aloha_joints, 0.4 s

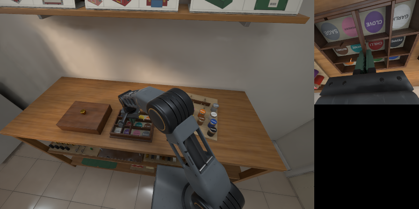R joints -47 40 88 0 52 -133, 412 378 955, 0 0 -100, 0 100 0, 4. Torso joints 543. Base. Camera 18 176 1569, 66 8 -75, 13 -99 0
[-0.820, 0.703, 1.537, -0.002, 0.901, -2.318, 0.04, 0.543, 0.000, 0.000, 0.000]

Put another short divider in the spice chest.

[-0.821, 0.705, 1.542, -0.001, 0.895, -2.317, 0.00, 0.543, 0.000, 0.000, 0.000]
